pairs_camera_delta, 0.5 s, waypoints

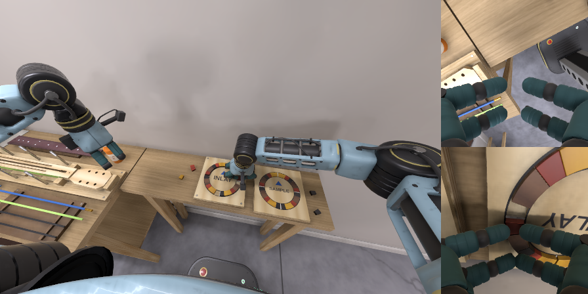R 76 114 608, 1 49 87, -100 -3 3, 8, tips 19 -12 109, 19 13 109, -19 7 109, -19 -6 109. L -314 38 431, -1 67 75, 78 47 -42, 13, tips 19 15 109, 19 -15 109, -19 -15 109, -19 15 109. Base. Camera 549, 0 -66 -75

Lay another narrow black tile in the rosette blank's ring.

R: position x=+38 y=+3 z=-33 rotation rx=-3.6 ry=-2.2 rz=-2.5 grip=+20 thumb thumb_x=+0 thumb_y=-10 thumb_z=+0 index index_x=+0 index_y=+10 index_z=+0 middle middle_x=+0 middle_y=+14 middle_z=+0 ring ring_x=+0 ring_y=-16 ring_z=+0 | L: position x=+0 y=+0 z=+0 grip=-1 thumb thumb_x=+0 thumb_y=-1 thumb_z=+0 index index_x=+0 index_y=+1 index_z=+0 middle middle_x=+0 middle_y=+1 middle_z=+0 ring ring_x=+0 ring_y=-1 ring_z=+0 | base forward=+0 left=+0 turn_left=+0.0
